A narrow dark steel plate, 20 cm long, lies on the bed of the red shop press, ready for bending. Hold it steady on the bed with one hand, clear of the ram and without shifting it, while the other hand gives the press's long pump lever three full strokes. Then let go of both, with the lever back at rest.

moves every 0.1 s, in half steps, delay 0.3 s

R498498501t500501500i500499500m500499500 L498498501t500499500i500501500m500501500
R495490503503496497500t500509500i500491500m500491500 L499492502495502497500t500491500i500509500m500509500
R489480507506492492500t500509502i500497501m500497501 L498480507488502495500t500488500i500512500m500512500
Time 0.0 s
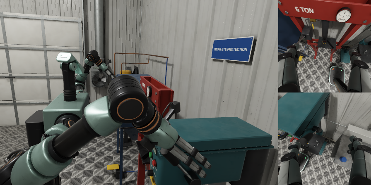C514 R528563347557573537558495419126t500425646i512574647m488574647e434571333 L451554583565573519527501404126t500575645i512426647m488426647e373573602

R484468510509488487500t500515504i500489503m500489503 L501466510479504491500t500489500i500511500m500511500
R480460511512482484500t500502499i500497499m500497499 L501454512470506487500t500492500i500511500m500511500
R478458512514480482500i500499499m500499499 L501448510467508484500t500493500i500511500m500511500
R481458513513480480500i500501498m500501498 L501448512468508481500t500494500i500511500m500511500
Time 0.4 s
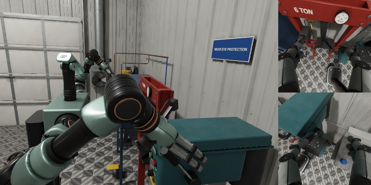C514 R527560348559570541561495421118t500433647i512569647m488569647e435572333 L451551584567573514526495404112t500565646i512436647m488436647e373573602

R481458515513480480500t500500499i500498499m500498499 L503448512470508481500t500494500i500511500m500511500
R483456513515480479500t500510502i500492501m500492501 L506448509470510481500t500494500i500511500m500511500
R483456513515480479500t500526502i500480502m500480502e539528506 L506448509470508481500t500493500i500504500m500504500
R483458513513480480500t500504501i500497501m500497501e552530511 L504448507470508479500t500492500i500504500m500504500
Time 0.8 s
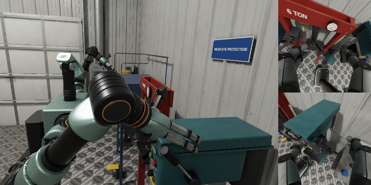C514 R523551351560557556571493430113t500435646i512565647m488565647e437577333 L452541585576565493518469407090t500557646i512449647m488449647e371572601

R484456517513480480500t500492498i500506499m500505499 L504446509470508479500t500491500i500504500m500504500
R486456518511480480500i500510498m500510498 L506446509472508478500t500502500i500501500m500501500
R486454518511480480500 L504446509472508478500t500493499i500509499m500509499
R485450522511478480500 L504446509470508479500t500499500i500502500m500502500
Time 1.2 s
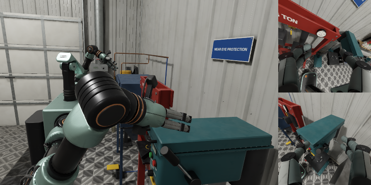C514 R519541354559541570579489440088t500448648i512554649m488554649e445582334 L454529587583550475506447415075t500548646i512456647m488456647e372572602

R488448526511480480500 L504448509470508481500t500496500
R489446530511480480500t500499500 L504446509470510479500t500498500
R488440534511478480500 L504444509470510479500
R489436538510476481500 L504448509472508480500i500499500m500499500
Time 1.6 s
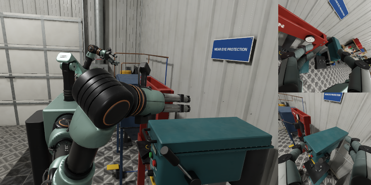C514 R517531359552526581585481452107t500438646i512561647m488561647e456584338 L456517588587530461493430429065t500544646i512462647m488462647e374572602

R489432546508476481500 L503448510472508478500
R488432551508478483500 L503448512470510479500
R487430555507478486500 L504448514468510481500
R486430557505480488500 L501450512470510481500
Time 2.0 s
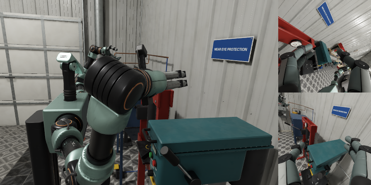C514 R515518367540513591589472465108t500437646i512562647m488562647e468580345 L457506590587508451477419447065t500542646i512460647m488460647e376572603

R482432558503482489500 L499450511470510479500
R482438558503482489500 L501454512470510481500
R483440560502482491500 L501454512471510483500
R481440563500484492500 L501452512470510481500
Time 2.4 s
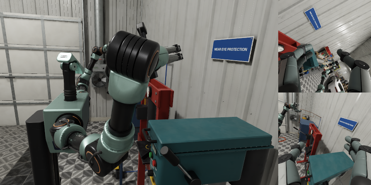C514 R513503379526506596591464478108t500437646i512562647m488562647e478570355 L458494592582484445462413469065t500542646i512460647m488460647e380574605

R477442564500486494500 L500454515470510481500
R476444566500486494500 L498454515468512481500e551522512
R476446568498486494500 L498456515468512481500e539518508
R476450568498486494500 L500460516471512483500e521508503
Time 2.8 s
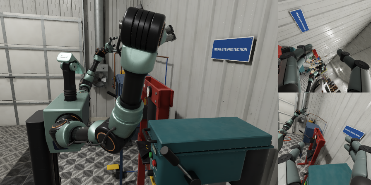C514 R509490393514505599590458489108t500437646i512562647m488562647e483559366 L459484595574461446449415491065t500542646i512460647m488460647e386578607

R472452569498488494500 L496462517471512483500e517506502
R469454570497488497500 L494462516471512483500e528510503
R469456572497488497500 L494462516471510483500
R472460573497488497500 L494462518468512481500
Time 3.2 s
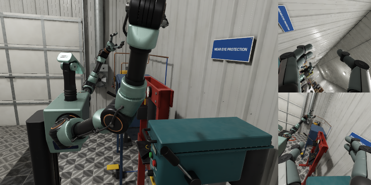C514 R505479408504506600589455499108t500437646i512562647m488562647e485548376 L459475600563440451439423516065t500542646i512460647m488460647e393581608

R473464573497488497500 L493464520468512481500
R470466576497488497500 L493464520468512481500
R467468579497488495500 L490466519470512481500
R470472576497490497500 L488470518471512483500
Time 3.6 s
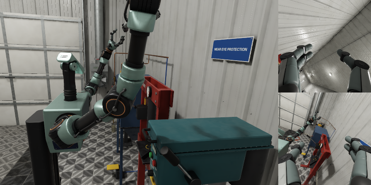C514 R499470424495509599588453509108t500437646i512562647m488562647e484540387 L458467604551423461432437537065t500542646i512460647m488460647e399583609

R468474576497490497500 L486470518471512483500
R468476576497488497500 L486470518471510483500
R469480578499488496500 L486472516468510481500
R469484580499490498500 L484472519468512481500
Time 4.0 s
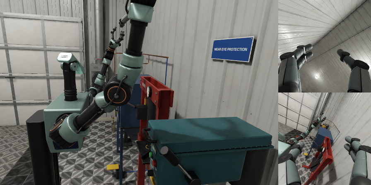C514 R493464442486512598585451518108t500437646i512562647m488562647e481533398 L457460610537410477430456556065t500542646i512460647m488460647e408586609

R469488580498490499500 L484476519469512483500
R470490582498488499500 L484476517469512483500
R470492582499488498500 L481478513469510483500
R471496580499490498500 L479478514469510483500
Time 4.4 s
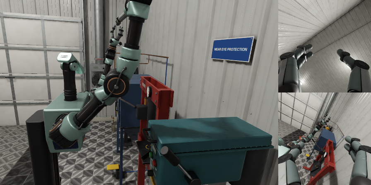C514 R487460460479514597582449526108t500437646i512562647m488562647e479529408 L454454615524403496431480569065t500542646i512460647m488460647e418587608

R473500579499490498500 L476478512469510483500
R474502581501488498500 L476480510469510483500
R474504581502488499500 L477482506467512486500
R475508581502488499500 L474484505467512486500
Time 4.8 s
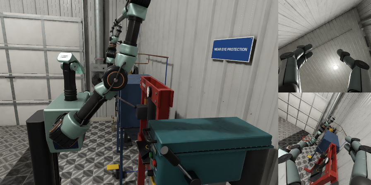C514 R481459479471516594579449533108t500437646i512562647m488562647e475526419 L450450620513402517436505576065t500542646i512460647m488460647e428585605

R477510580504490499500 L472484503468510488500
R476514585504488501500 L471484501466510488500
R481516577504490501500 L472488497468512490500
R483516569504490501500 L473490491471512491500
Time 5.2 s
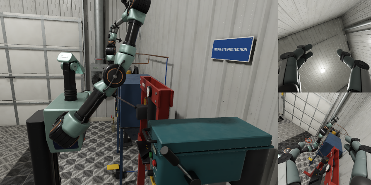C514 R477461498462515591575448540108t500437646i512562647m488562647e472525429 L445447623506408539444530577065t500542646i512460647m488460647e439581600

R485514555504492501500 L476492488476510494500
R488510540504494501500 L480492489483508496500
R493506522 L487494491489504497500
hold
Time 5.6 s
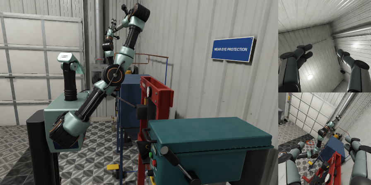C514 R473465515455513588572447544108t500437646i512562647m488562647e469526438 L440445624504419559453550573065t500542646i512460647m488460647e448572593

R497500497
L497498497
hold
hold
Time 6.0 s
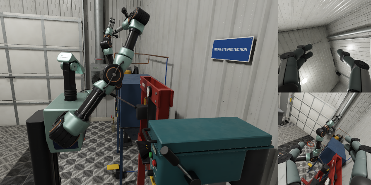C514 R472466520453511588572447545108t500437646i512562647m488562647e468527442 L438445623505423564456556570065t500542646i512460647m488460647e452567589

hold
R492498492 L494496491
R491498490 L493496489
L494496491
hold
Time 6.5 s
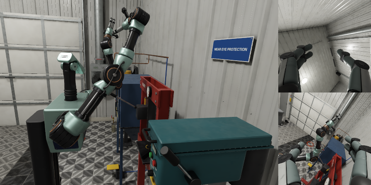C514 R473466520453511588572447545108t500437646i512562647m488562647e468527442 L438445624504423564456556570065t500542646i512460647m488460647e451567589

R496500493
hold
L497498497
R497504497e501506502 L497502495
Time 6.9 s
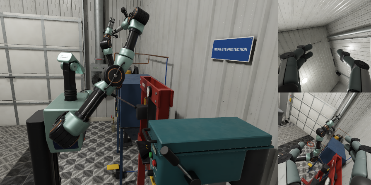C514 R472465519454511588572447545108t500437646i512562647m488562647e469528442 L438445623504423564456556570065t500542646i512460647m488460647e452567589

R497510495e501512502 L497508495e500514500
R497518495e500520500 L497516495e500520500
R497524495e498524499 L499522496e502526499
R497530495e498530499 L499528496e501532498
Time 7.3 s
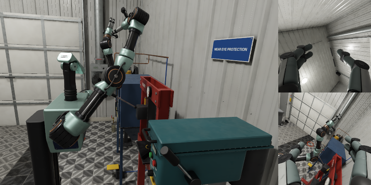C514 R472466519454511588572447545108t500437646i512562647m488562647e470529442 L438445623504423564456556570065t500542646i512460647m488460647e452567589

R495536495e500538500 L497534497e500538500
R497542495e507548502 L497540495e499544502
R497546495e518558506 L497544495e497548505
R497548495e519560508 L497546495e496552507
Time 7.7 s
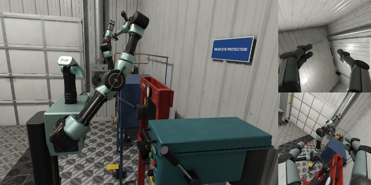C514 R472471519454511588572447545108t500437646i512562647m488562647e470534442 L438451623504423564456556570065t500542646i512460647m488460647e451572589

R497542497e507548504 L497540497e499544502
R497538497e498538501 L497536497e500540500
R495538495e498538501 L495534495e502540499
R494534493e496534499 L494532493e501536498
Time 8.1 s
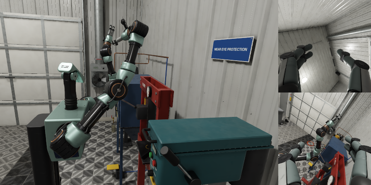C514 R472481519454511588572447545108t500437646i512562647m488562647e473546443 L438460623504423564456556570065t500542646i512460647m488460647e451582590

R497536495e498538501 L497534495e502538499
R497538495e498538501 L498536494e502540499
R497536497e496536499 L499534496e501538498
R497534497e496534499 L497534497e501538498
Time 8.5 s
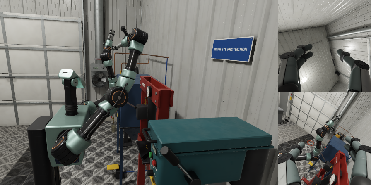C514 R472489519453511588572447545108t500437646i512562647m488562647e473554443 L438469623504423564456556570065t500542646i512460647m488460647e451590590

R497536495e498538501 L495534495e500538500
R497538495e500540500 L495536495e500540500
R497538495e500538500 L497536495e500540500
R497538495e500540500 L499536496e500540500
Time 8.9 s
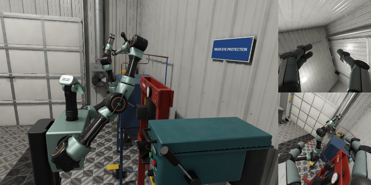C514 R472497519453511588572447545108t500437646i512562647m488562647e473562443 L438477623504423564456556570065t500542646i512460647m488460647e451598590

R497538497e500540500 L499536496e500540500
R497538497e500540500 L497536497e500540500
R497538497e500540500 L497538495e500542500
R497534495e496536499 L497534495e501538498
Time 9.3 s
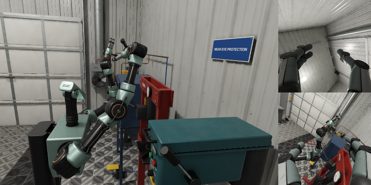C514 R472506519454511588572447545108t500437646i512562647m488562647e473570443 L438485623504423564456556570065t500542646i512460647m488460647e451607590

R497536495e498536499 L497534495e502538499
R497538495e500540500 L497536497e500540500
R497536497e496536499 L497534497e502538499
R497536497e496536499 L497534497e501538498
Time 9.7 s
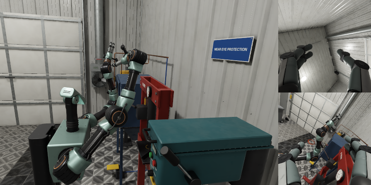C514 R472514519454511588572447545108t500437646i512562647m488562647e473578443 L438493623504423564456556570065t500542646i512460647m488460647e451615590

R497536495e498538501 L497536495e502540499
R497538495e502540499 L497536495e500540500
R497538495e500542500 L497536497e500542500
R497536497e498538501 L497534497e500540500
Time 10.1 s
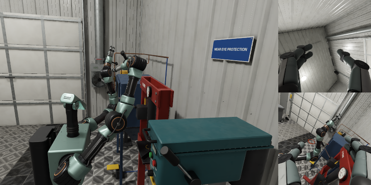C514 R472522519453511588572447545108t500437646i512562647m488562647e473586443 L438501623504423564456556570065t500542646i512460647m488460647e451623590

R497538497e500540500 L497536495e500540500
R497536497e500538500 L497534497e500540500
R497536495e500538500 L497534497e500540500
R497534495e498536499 L497534497e502538499
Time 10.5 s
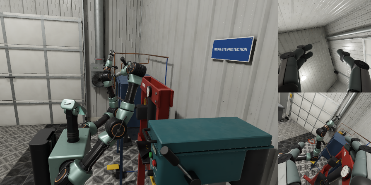C514 R472530519454511588572447545108t500437646i512562647m488562647e473595443 L438510623504423564456556570065t500542646i512460647m488460647e451632590

R497534497e496534499 L497534495e501538498
R497536497e498538501 L497534495e502538499
R497538495e502542501 L497536495e500540500
R497536497e498536499 L499534496e502538499
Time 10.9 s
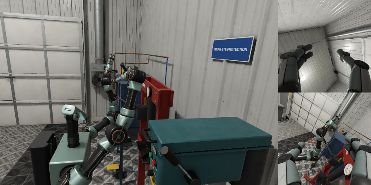C514 R472539519454511588572447545108t500437646i512562647m488562647e473603443 L438518623504423564456556570065t500542646i512460647m488460647e451640590

R497536497e498538501 L499536496e500540500
R497536495e498538501 L497534497e500540500
R497536497e500538500 L497534497e500538500
R497536497e498538501 L497534497e500538500
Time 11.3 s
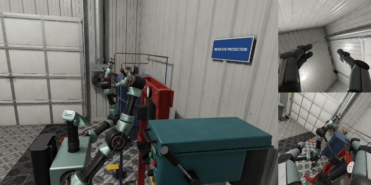C514 R472546519454511588572447545108t500437646i512562647m488562647e473611443 L438526623504423564456556570065t500542646i512460647m488460647e451648590

R497536497e498538499 L497534497e500538500
R497536495e498538499 L497534497e500538500
R497536495e498536499 L497534495e502538499
R497532497e491530496 L497530495e503534497
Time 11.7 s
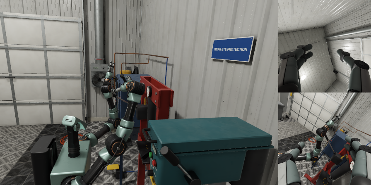C514 R472555519454511588572447545108t500437646i512562647m488562647e473619443 L438534623504423564456556570065t500542646i512460647m488460647e451656590

R497526497e480518493 L497526495e506530492
R497518495e480510493 L497518497e504522493
R497512495e489510497 L497512497e503516497
R497506495e498508501 Le500510500
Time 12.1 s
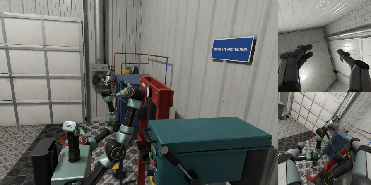C514 R472562519453511588572447545108t500437646i512562647m488562647e472626443 L438542623504423564456556570065t500542646i512460647m488460647e451663590

Re502504499
hold
hold
hold
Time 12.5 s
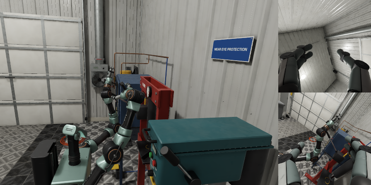C514 R472565519453511588572447545108t500437646i512562647m488562647e469628442 L438545623504423564456556570065t500542646i512460647m488460647e452666589

R497502497e500504500 L497502497
R497506497e500508500 L497506497
R497514497e500516500 L499512496e500516500
R497522497e500522500 L499518496e502522499
R499528496e498528501 L499526496e502530499
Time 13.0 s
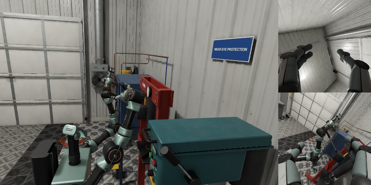C514 R472566519454511588572447545108t500437646i512562647m488562647e470628442 L438545623504423564456556570065t500542646i512460647m488460647e452667589

R497532497e498534501 L497532497e500536500
R497538497e507544502 L497538497e499542502
R497546497e519558508 L497544497e495550505
R497548497e520560507 L499546496e496550507
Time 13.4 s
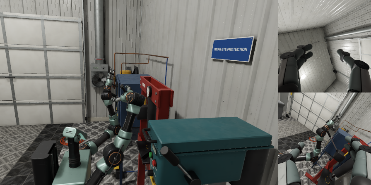C514 R472570519454511588572447545108t500437646i512562647m488562647e470633442 L438549623504423564456556570065t500542646i512460647m488460647e452671589

R499542496e509548504 L499540496e499544502
R497538497e500540500 L497534495e500538500
R495534495e498536501 L495532495e500538500
R495536495e498536501 L495534495e500538500
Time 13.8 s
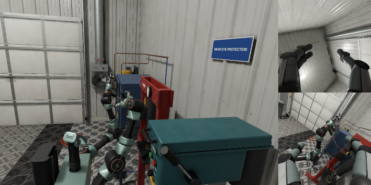C514 R472580519454511588572447545108t500437646i512562647m488562647e473644443 L438559623505423564456556570065t500542646i512460647m488460647e451681590

R499538496e500540500 L497536497e500540500
R499536496e498538501 L499534498e502538499
R499534496e498536499 L499534496e502538499
R497534497e498536501 L497534497e500538500
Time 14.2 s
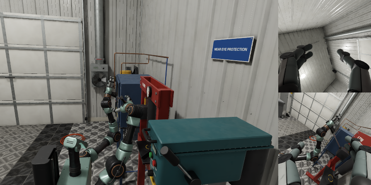C514 R472588519454511588572447545108t500437646i512562647m488562647e473652443 L438567623504423564456556570065t500542646i512460647m488460647e451689590

R495536497e500538500 L497534495e500538500
R497538497e500540500 L497536497e500540500
R499536496e500538500 L497536497e500540500
R499534496e496534499 L497532497e501536498
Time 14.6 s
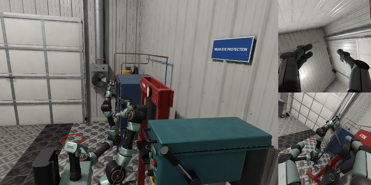C514 R472596519454511588572447545108t500437646i512562647m488562647e473660443 L438575623504423564456556570065t500542646i512460647m488460647e451697590

R497534497e496536499 L497532497e501536498
R495536497e500540500 L497536497e500540500
R497538497e502542501 L499538496e499542502
R497536497e498538501 L499534498e500538500
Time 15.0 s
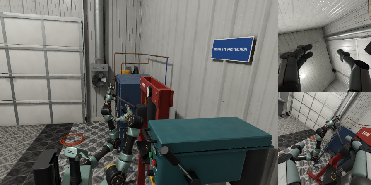C514 R472604519454511588572447545108t500437646i512562647m488562647e473668443 L438583623504423564456556570065t500542646i512460647m488460647e451705590

R499534496e498536499 L498532499e500536500
R497536495e502540501 L497536495e500540500
R497536497e500538500 L497534495e502538499
R499536498e498536501 L499534498e501538498
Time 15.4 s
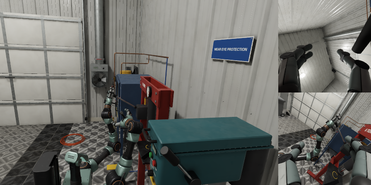C514 R472612519454511588572447545108t500437646i512562647m488562647e473676443 L438591623505423564456556570065t500542646i512460647m488460647e451713590

R497536497e498538501 L498534499e500540500
R497536497e500540500 L497536497e500540500
R497538497e500540500 L497536497e500540500
R497538497e498540501 L497536497e502540499
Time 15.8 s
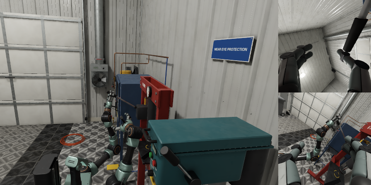C514 R472620519454511588572447545108t500437646i512562647m488562647e473684443 L438599623504423564456556570065t500542646i512460647m488460647e451721590

R497536497e496536499 L499534496e501538498
R497536497e500540500 L497536497e500540500
R499536496e500538500 L497536497e500540500
R499538498e502542501 L497538497e500542500
